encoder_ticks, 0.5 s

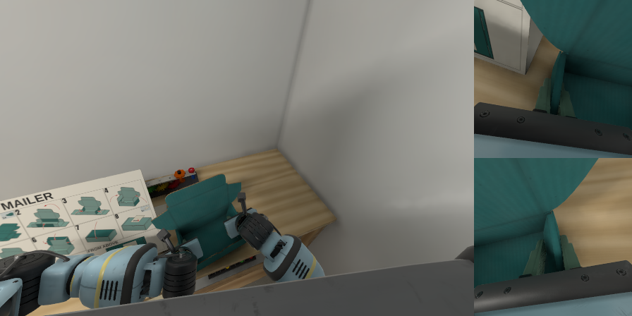R joints 22 10 -42 113 -3 -75 23, 425 -27 32, 59 24 -77, 37 -93 0, 26. L joints 61 34 -98 126 6 -105 114, 348 159 26, 59 25 -77, 38 -93 -1, 9. Torso joints 489. Base. Head -6 43. Camera 133 -9 617, 73 -8 -68, -11 -99 0
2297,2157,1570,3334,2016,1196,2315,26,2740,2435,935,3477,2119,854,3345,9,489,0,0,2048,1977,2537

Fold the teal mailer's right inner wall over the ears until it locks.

2303,2164,1576,3342,2029,1181,2306,8,2741,2435,935,3476,2119,858,3344,0,488,0,0,2048,1977,2537
